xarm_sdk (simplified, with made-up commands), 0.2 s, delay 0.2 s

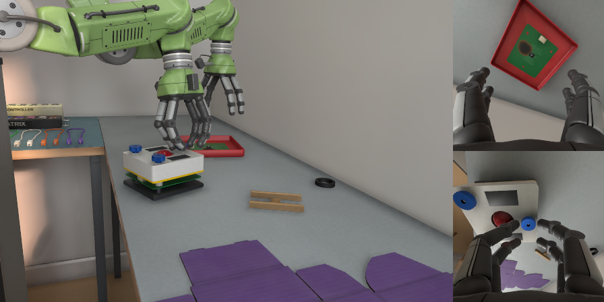R 385 133 93, 17 -12 -98, 55 84 -1, 28, tips 18 -22 146, 18 23 146, -18 22 147, -18 -22 147. L 367 454 127, 0 0 -100, -85 53 0, 126, tips 18 73 147, 18 -73 147, -18 -73 147, -18 73 147. Base. Camera 632 -545 270, -22 94 -26, 97 24 4
right.set_servo_cartesian([384.7, 133.3, 93.2, -179.6, 11.9, 146.8])
right.set_gripper_position(191)
right.move_thumb(18.1, -21.7, 146.3)
right.move_index(18.4, 22.6, 146.4)
right.move_middle(-18.4, 21.9, 146.9)
right.move_ring(-18.4, -22.0, 146.8)
left.set_servo_cartesian([366.9, 453.5, 126.6, -179.8, 0.0, -121.7])
left.set_gripper_position(850)
left.move_thumb(18.2, 73.4, 146.6)
left.move_index(18.4, -72.6, 146.9)
left.move_middle(-18.4, -72.5, 146.6)
left.move_ring(-18.4, 72.8, 146.9)
base.move(0.0, 0.0, 0.0)

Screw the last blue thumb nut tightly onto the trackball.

right.set_servo_cartesian([386.5, 148.5, 92.6, -179.9, 11.9, 202.2])
right.set_gripper_position(186)
right.move_thumb(18.1, -22.3, 146.4)
right.move_index(18.4, 22.5, 146.5)
right.move_middle(-18.4, 22.1, 147.0)
right.move_ring(-18.4, -22.2, 146.9)
left.set_servo_cartesian([367.1, 453.4, 126.6, -179.9, 0.1, -121.7])
left.move_thumb(18.2, 73.3, 146.6)
left.move_index(18.4, -72.4, 147.1)
left.move_middle(-18.4, -72.4, 146.8)
left.move_ring(-18.4, 72.9, 146.9)
